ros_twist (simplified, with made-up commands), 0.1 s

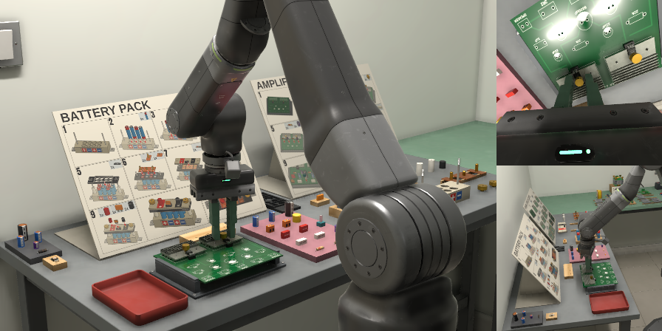R 521 -210 43, 0 0 -100, 53 85 0, 18. Base. Camera -312 769 529, 60 -76 -27, -79 -62 -1

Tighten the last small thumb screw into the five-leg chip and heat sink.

twist: {linear: {x: -0.001, y: 0.000, z: 0.000}, angular: {x: -0.03, y: -0.05, z: 0.01}}
gripper: {position: 0.007}
cmd_vel: {linear: {x: 0.000, y: 0.000}, angular: {z: 0.00}}
